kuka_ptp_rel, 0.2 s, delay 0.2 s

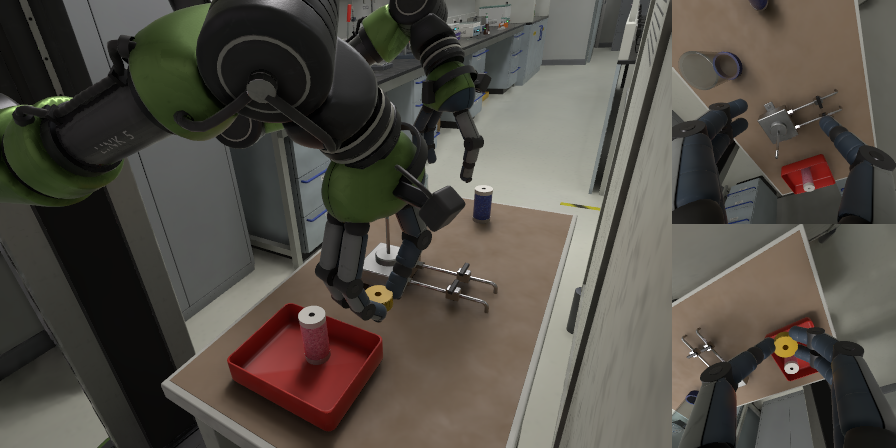R joints -24 32 78 32 -85 129, 609 83 177, 0 0 -100, -18 -98 0, 15, tips 0 -17 144, 12 14 146, -12 17 146. L joints 32 8 113 31 -94 137, 489 411 175, 0 -1 -100, 93 -36 1, 80, tips 0 49 146, 12 -47 147, -12 -48 147. Torso joints 730. Camera 797 -148 410, -63 62 -47, 73 68 -9

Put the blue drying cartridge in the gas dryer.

R: GRIP(0.7)
L: PTP_REL {A1 3.97, A2 3.39, A3 -5.32, A4 0.30, A5 1.63, A6 -1.51}
L: GRIP(79.8)
